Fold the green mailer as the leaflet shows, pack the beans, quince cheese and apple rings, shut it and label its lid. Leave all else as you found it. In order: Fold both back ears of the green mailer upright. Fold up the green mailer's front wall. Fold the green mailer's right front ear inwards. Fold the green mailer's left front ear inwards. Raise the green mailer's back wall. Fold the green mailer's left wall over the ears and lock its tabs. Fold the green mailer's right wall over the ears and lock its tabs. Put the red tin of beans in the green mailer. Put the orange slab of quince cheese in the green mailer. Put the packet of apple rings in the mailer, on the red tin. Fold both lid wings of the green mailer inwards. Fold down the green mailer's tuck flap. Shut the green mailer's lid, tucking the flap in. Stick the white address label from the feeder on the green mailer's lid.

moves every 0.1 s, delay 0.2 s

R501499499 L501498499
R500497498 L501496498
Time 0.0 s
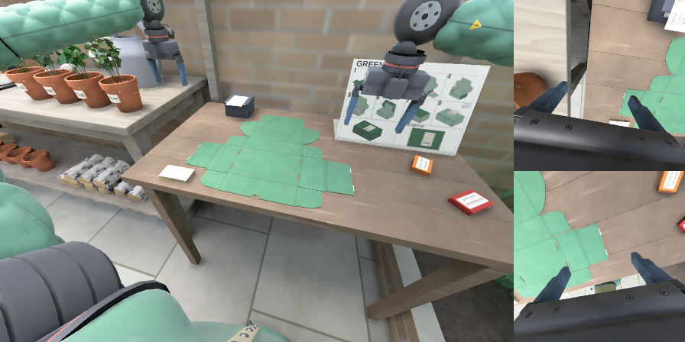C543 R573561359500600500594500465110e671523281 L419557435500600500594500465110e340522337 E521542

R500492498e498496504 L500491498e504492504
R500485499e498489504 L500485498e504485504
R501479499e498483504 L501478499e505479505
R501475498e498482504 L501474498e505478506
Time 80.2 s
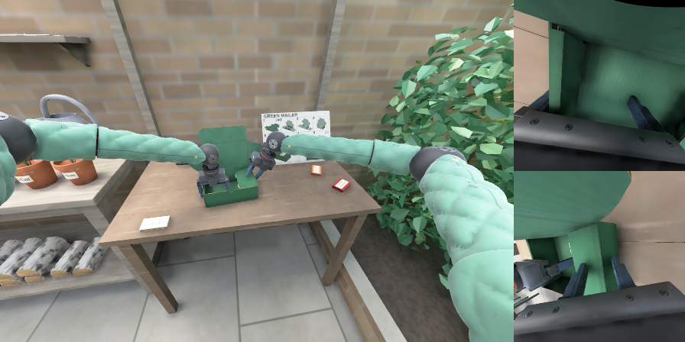C535 R492631428451587507584545531044e627570360 L450647415499600501597501524108e364540337 E491534

R501509502509503492500
R500508502509503492500
R500508502509503492497
R501508502509504492500
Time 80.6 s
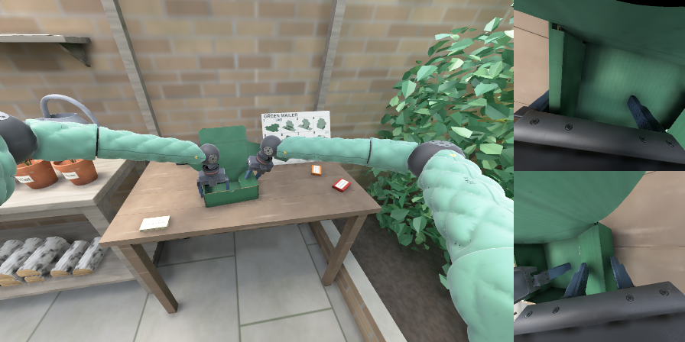C535 R492634429461590521589531533041e625567362 L450647415499600501597501524108e364540337 E491534

R501508502509504493500
R500508502508504493500e487498507
R501509502508504492495
R501510502509505490500
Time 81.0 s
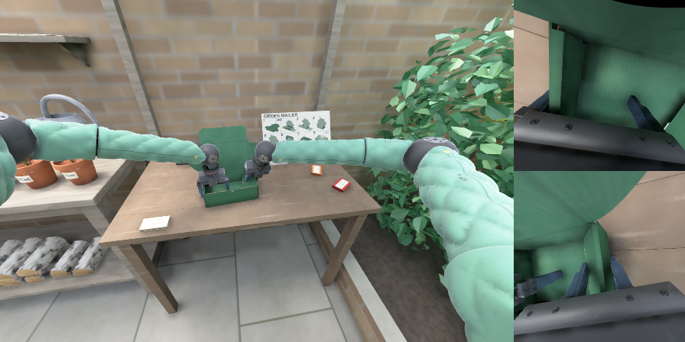C535 R492637430472590534593518532038e622566363 L450647415499600501597501524108e364540337 E491534

R500510502509506490496
R501506501506504494500
R502501501503502498485
R505498501
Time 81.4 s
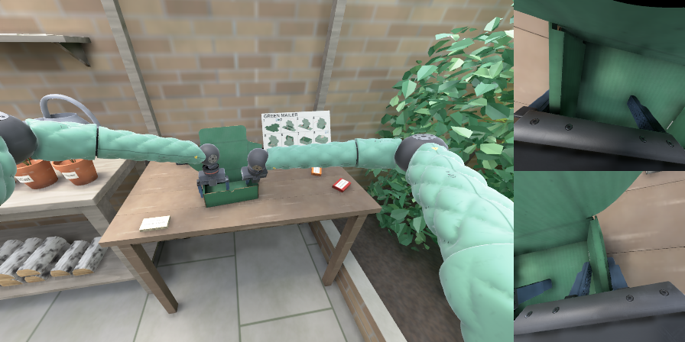C535 R492642431486587546596502526030e616564366 L450647415499600501597501524108e364540337 E491534

R505498501500500499490
R504498500500500498490
R503498500500500498491
R500498499500500499494
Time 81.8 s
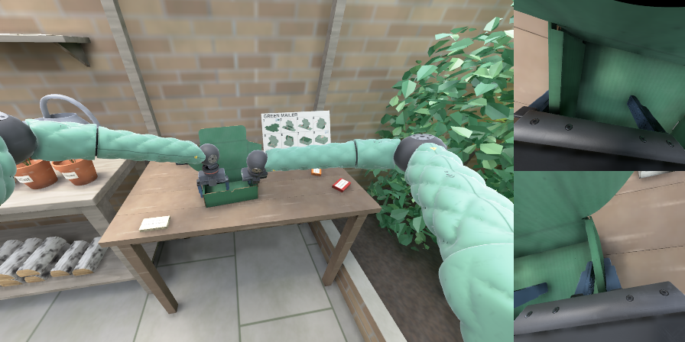C535 R493642432487586548597501525017e617565366 L450647415499600501597501524108e364539337 E491534

R499498499500500499495
hold
R499498499500500500500
hold
R499499499500500500506
R499503500
R500507501
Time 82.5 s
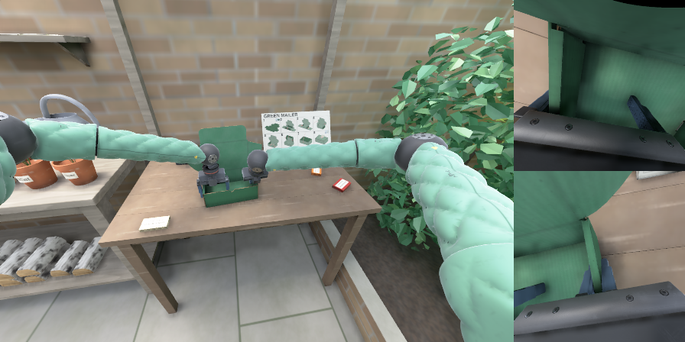C535 R494642432488587549597499525009e617564366 L450647414499600501597501524108e364539337 E491534

R500512501
R500517501500500500506
R500520501
R500522501501500500506
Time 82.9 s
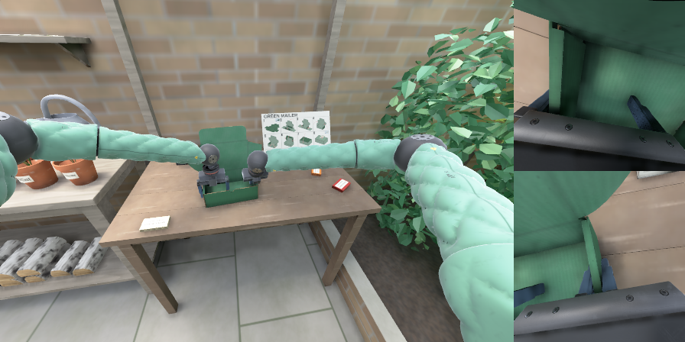C535 R494643432488587549597499525010e617565367 L450647415499600502597501524108e364540338 E491534

R500523502
R500525503
hold
R500500501500500500500 L500500501500500500500
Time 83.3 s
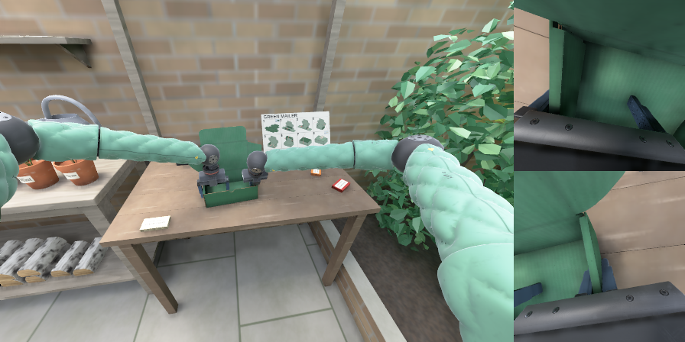C535 R494644433489588546597499525010e615566368 L449647416499600502597501524108e364540339 E491534

R500500501
hold
hold
hold
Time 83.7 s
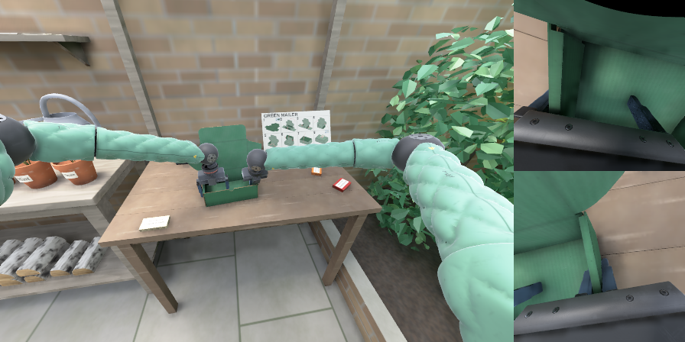C535 R494643432489589544597499525009e616565366 L450647415501600501597498524109e363540336 E491534

R500501501505500501515 L497492496499499502500
R498499503507500502500 L494484496499498502500
R499481502504500502500 L494474497
R500460499500500501500 L494468498
